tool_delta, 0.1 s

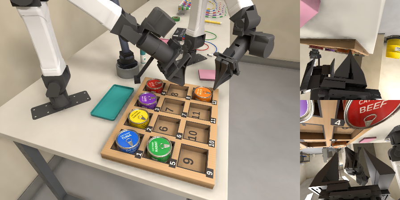R 95 368 559, 76 62 17, -23 1 97, 75. L 240 411 559, -61 60 -52, 65 0 -76, 0. Camera 447, 0 64 76, 100 1 0

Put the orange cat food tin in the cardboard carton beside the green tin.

R480479527491502493499 L500500500
